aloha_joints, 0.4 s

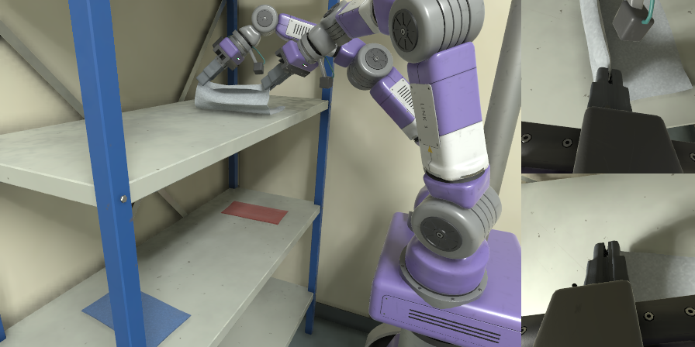R joints -13 42 20 42 -26 59 11, 667 -13 1103, 64 36 -68, 28 -93 -23, 3. L joints -22 11 28 99 -64 55 48, 475 -18 1103, 79 -7 -61, -26 -94 -23, 2. Torso joints 37. Camera 96 833 1179, 40 -86 -32, -90 -43 2
[-0.381, 0.200, 0.483, 1.735, -1.118, 0.968, 0.834, 0.02, -0.235, 0.730, 0.343, 0.736, -0.453, 1.027, 0.190, 0.03, 0.037]

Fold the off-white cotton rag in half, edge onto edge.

[-0.550, 0.423, 0.481, 1.615, -1.284, 1.197, 0.874, 0.00, 0.092, 0.619, 0.544, 1.011, -0.284, 0.818, 0.095, 0.05, 0.037]
